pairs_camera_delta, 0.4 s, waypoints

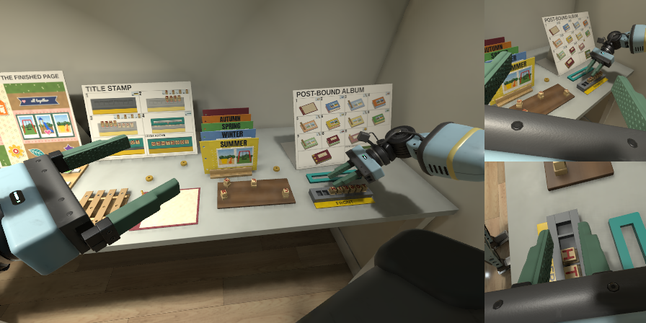R 297 58 632, -76 54 36, -8 -63 77, 29. L -130 4 254, 65 -43 63, 75 49 -44, 110. Base. Camera 1326, 0 -77 -64

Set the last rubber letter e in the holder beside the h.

R: position x=-80 y=-73 z=+20 rotation rx=-4.0 ry=+23.9 rz=+10.7 | L: position x=+0 y=+0 z=+0 | base forward=+0 left=+0 turn_left=+0.0
